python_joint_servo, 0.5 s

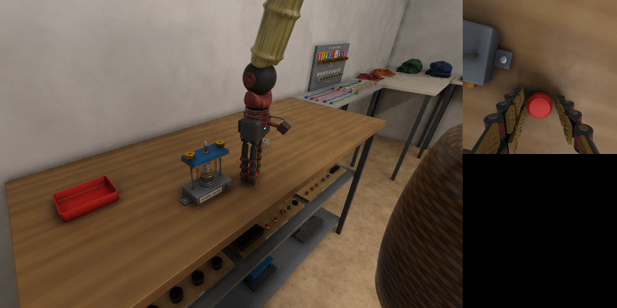R joints -19 34 38 90 0 17 -13, 526 169 26, 0 0 -100, 52 -85 0, 43. Torso joints 380. Camera 52 501 409, 77 -42 -49, -47 -88 1
arm.servo_j([-0.325, 0.592, 0.660, 1.577, 0.009, 0.304, -0.231])
arm.gripper.move(0.043)
torso.move(0.380)

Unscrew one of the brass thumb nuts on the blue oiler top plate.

arm.servo_j([-0.332, 0.523, 0.645, 1.619, -0.016, 0.343, -0.070])
arm.gripper.move(0.035)
